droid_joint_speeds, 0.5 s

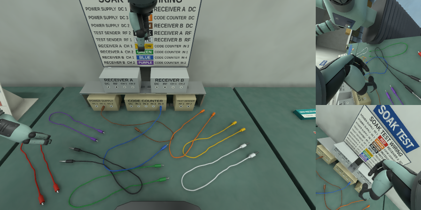R joints 144 40 -93 90 -106 94 -129, 466 40 428, 0 0 -100, 100 0 0, 15, tips 14 20 90, 14 57 92, 5 37 62. L joints 100 120 -103 123 164 -74 -93, 332 353 202, 32 -12 -94, 35 94 -1, 8, tips 14 -24 90, 15 -55 92, 5 -36 62. Torso joints 230. Base. Head 0 39. Camera 151 2 554, 68 0 -73, 0 -100 0

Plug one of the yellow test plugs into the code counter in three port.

[-0.26, 0.16, 0.05, 0.04, 0.53, -0.38, 0.48, 0.83, 0.002, 0.001, 0.000, 0.001, 0.003, 0.001, 0.000, 0.000, 0.000, 0.00, 0.00, 0.00, 0.00, 0.00, 0.00, 0.00, 0.90, 0.000, 0.000, 0.000, 0.000, 0.000, 0.000, 0.000, 0.000, 0.000, 0.000, 0.000, 0.000, 0.000, 0.00, 0.00]
